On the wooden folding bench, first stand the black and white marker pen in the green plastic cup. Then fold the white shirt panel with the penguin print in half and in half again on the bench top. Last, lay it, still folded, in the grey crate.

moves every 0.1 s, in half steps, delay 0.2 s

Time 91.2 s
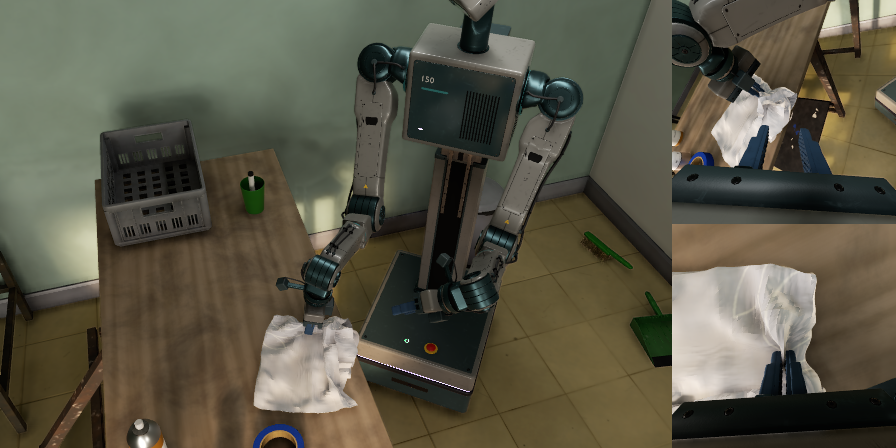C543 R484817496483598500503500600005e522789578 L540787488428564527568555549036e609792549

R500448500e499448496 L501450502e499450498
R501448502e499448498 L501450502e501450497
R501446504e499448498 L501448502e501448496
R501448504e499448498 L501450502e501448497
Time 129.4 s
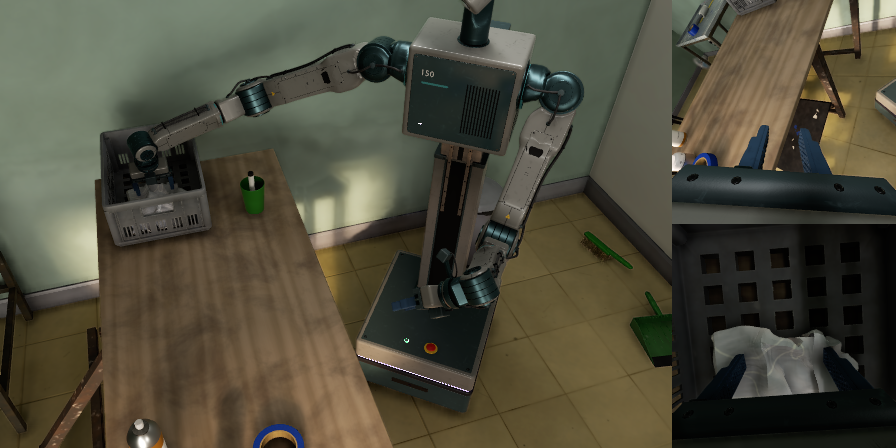C543 R357817632493596526595499530094e441747659 L539785488429564527568555549036e610789549

R503504501
R504506501
R505506503
R503506503
R503508503
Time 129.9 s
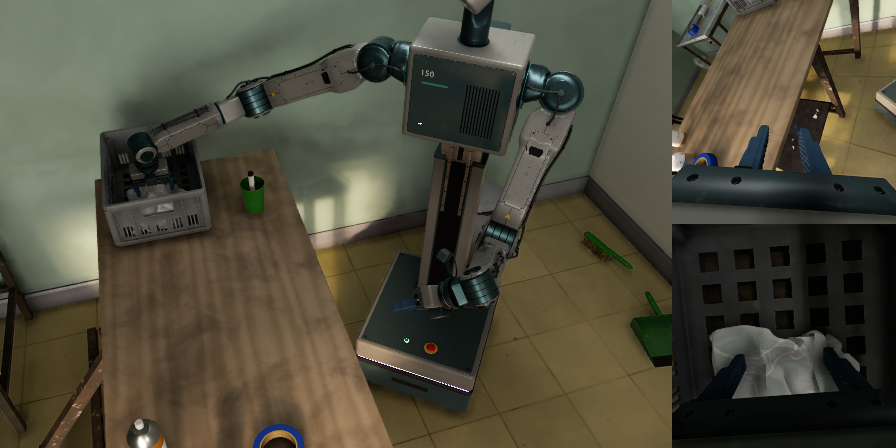C543 R357818632493596526595499530094e441748659 L539785488429564527568555549036e610789549

R503508501
R504508499
R504508501
R504510501
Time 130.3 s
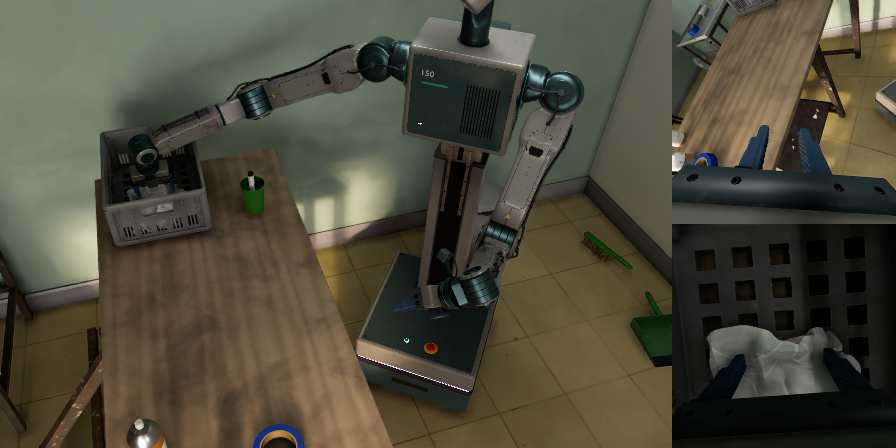C543 R357819633493596526595499530094e441749658 L539785488429564527568555549036e610789549

hold
R503498501
hold
hold
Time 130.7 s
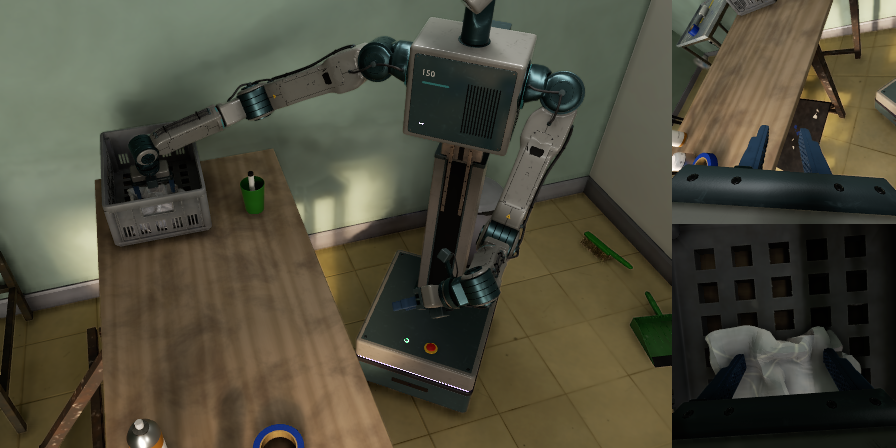C543 R357820633493596526595499530094e441749657 L540785488428564527568555549036e610789549

hold
hold
hold
hold
R503502501
